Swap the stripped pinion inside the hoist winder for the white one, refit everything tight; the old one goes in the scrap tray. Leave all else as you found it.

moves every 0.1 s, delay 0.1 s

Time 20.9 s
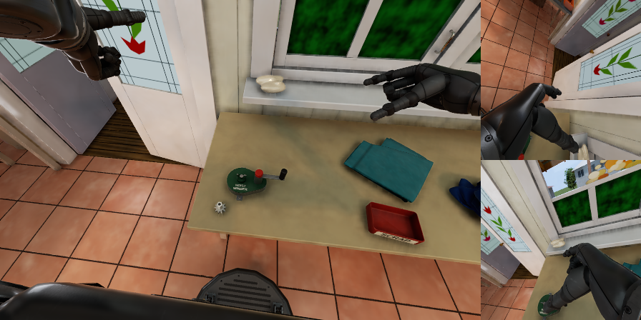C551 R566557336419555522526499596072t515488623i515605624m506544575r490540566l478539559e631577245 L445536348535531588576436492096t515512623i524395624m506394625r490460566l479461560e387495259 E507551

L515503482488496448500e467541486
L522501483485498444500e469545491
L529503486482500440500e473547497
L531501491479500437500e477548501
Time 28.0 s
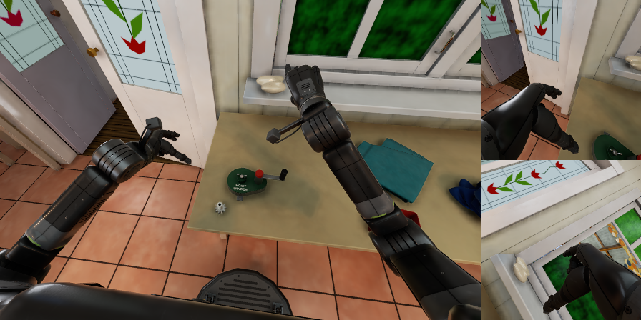C551 R535579375516562577468430563072t515488623i515605624m506544575r490540566l478539559e585610278 L452614352555577533551500414096t515512623i524395624m506394625r490460566l479461560e388608261 E507551

R469548484467507521500e489487519
R474542480469509516500e489487517
R479537477472511512500e489488516
R484531476475511508500e490488515
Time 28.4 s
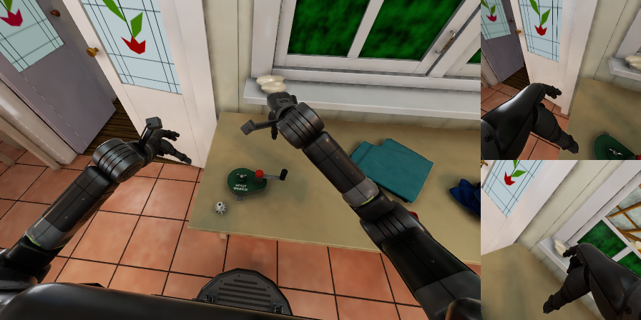C551 R522599367501591541492460591072t515488623i515605624m506544575r490540566l478539559e581605285 L452614352555577533551500414096t515512623i524395624m506394625r490460566l479461560e388608261 E507551

R489526476478511505500e492490513
R492520478481511503500e492490511
R495516480484510501500e493491509
R497512483487508500500e494492507
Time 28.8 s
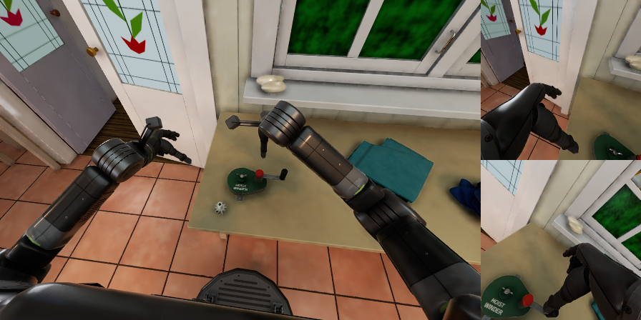C552 R517610357499599513509487599072t515488623i515605624m506544575r490540566l478539559e578601290 L452614352555577533551500414096t515512623i524395624m506394625r490460566l479461560e388608261 E507551

R499508487491506500500e496495506
R500505490494505500500e497497504
R501503494496503499500
hold
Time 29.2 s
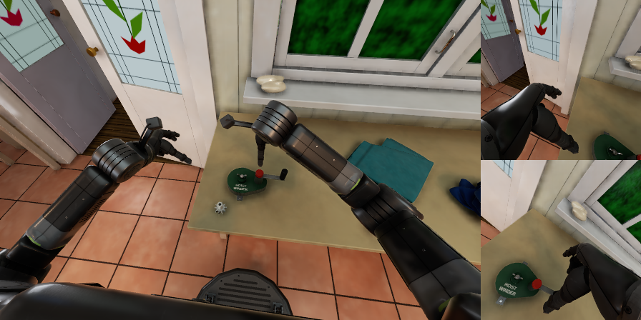C552 R516614351500600501518499598072t515488623i515605624m506544575r490540566l478539559e576599292 L452614352555577533551500414096t515512623i524395624m506394625r490460566l479461560e388608261 E507551

hold
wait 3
R501498499
hold
R502498499
